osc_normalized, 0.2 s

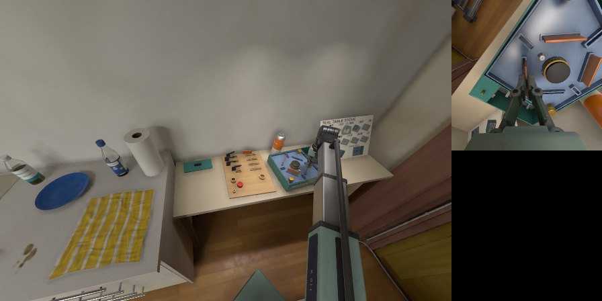R 756 324 116, 0 0 -100, -30 96 0, 3. Base. Camera 10 230 789, 48 53 -70, 74 -67 0

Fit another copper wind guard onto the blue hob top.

[0.001, -0.006, -0.012, 0.000, 0.000, 0.000, 1.00, 0.000, 0.000, 0.000]
